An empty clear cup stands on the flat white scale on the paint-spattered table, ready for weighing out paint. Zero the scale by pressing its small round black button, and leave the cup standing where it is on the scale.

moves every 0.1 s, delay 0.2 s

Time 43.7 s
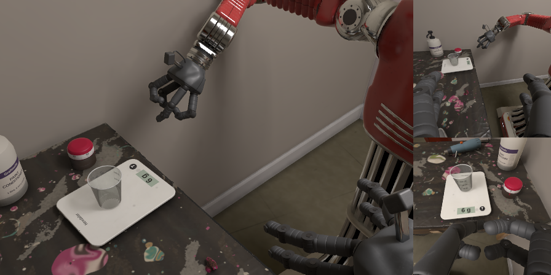C538 R474635443444568453436500577000t500500647i518511608m482511608r482489608e537588547 L538598333458538583588497547126t518574647i518426647m482426647r482574647e628623300

hold
R501498500t500499500
Rt502489504i500503511m500504511r500496511
Rt506467508i500520531m500520531r500480531
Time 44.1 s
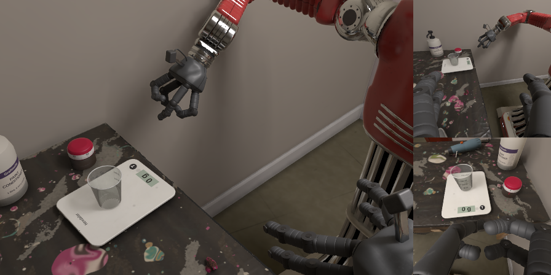C538 R474635443444568453436500577000t501499647i518511609m482511609r482489609e538587547 L538598333458538582588497547126t518574647i518426647m482426647r482574647e628623300

Rt511446505i500546538m500546538r500454538
Rt514446498i500556525m500556525r500444525
Rt510460494i500540509m500540509r500460509
Rt506477493i500522499m500523499r500477499
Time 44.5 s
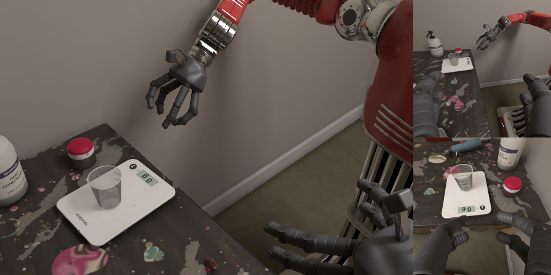C538 R474635443444568453436500577102t513442652i518560648m482560648r482440648e538587547 L538598333458538582588497547126t518574647i518426647m482426647r482574647e628623300

Rt504489496
Ri500504499m500504499r500496499
hold
hold
